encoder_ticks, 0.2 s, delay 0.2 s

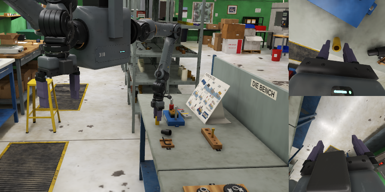R joints 2 127 -6 115 -70 32 118, 353 -498 480, 0 0 -100, 0 -100 0, 94. L joints -9 93 -83 115 3 -22 -32, 28 479 49, 0 -1 -100, 85 -53 0, 43. Torso joints 626. Base. Camera 1008 -969 730, -58 76 -29, 79 61 3
2075,3492,1982,3360,1253,2409,3395,94,1942,3104,1100,3352,2079,1803,1679,43,626,0,0,2048

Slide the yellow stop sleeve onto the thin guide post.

2075,3492,1981,3360,1253,2409,3395,94,1943,3091,1101,3341,2076,1801,1678,3,626,0,0,2048
